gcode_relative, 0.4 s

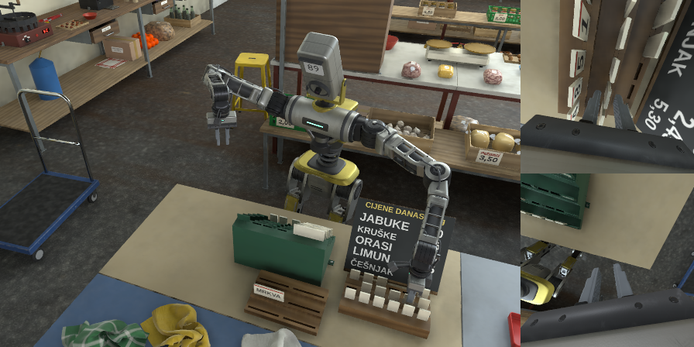R 371 -269 374, 1 0 -100, 69 -73 1, 24. L 418 562 78, 0 0 -100, -97 -24 0, 24. Base. Camera 1429 650 1235, -66 -46 -59, -57 82 0

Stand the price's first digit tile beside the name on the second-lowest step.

T2 G91 G1 X-0.6 Y-0.5 Z-7.9 A0.0 B0.0 C0.0 S0.0
